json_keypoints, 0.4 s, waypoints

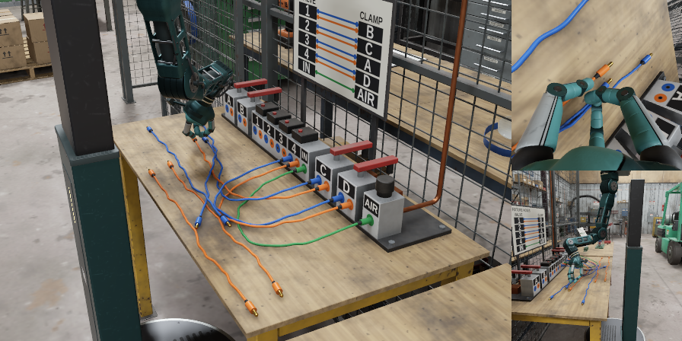R 272 342 869, 6 54 -84, 91 32 27, 10, tips 0 -14 153, -10 -6 133, -13 7 153. Base. Camera -299 -1374 1605, 37 82 -44, 91 -42 -2
{"arm": {"points": [265.0, 277.8, 969.7, 258.7, 337.3, 864.6, 286.3, 347.1, 872.9], "thumb": [0.0, -14.3, 152.7], "index": [-10.1, -5.8, 133.3], "middle": [-12.7, 7.3, 152.6]}, "base": [0.0, 0.0, 0.000]}

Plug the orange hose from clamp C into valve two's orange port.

{"arm": {"points": [268.8, 297.0, 947.2, 261.3, 357.0, 842.4, 288.9, 367.1, 850.7], "thumb": [0.0, -14.4, 152.4], "index": [-9.1, -5.0, 134.2], "middle": [-12.5, 7.4, 152.6]}, "base": [0.2, 0.0, 0.000]}
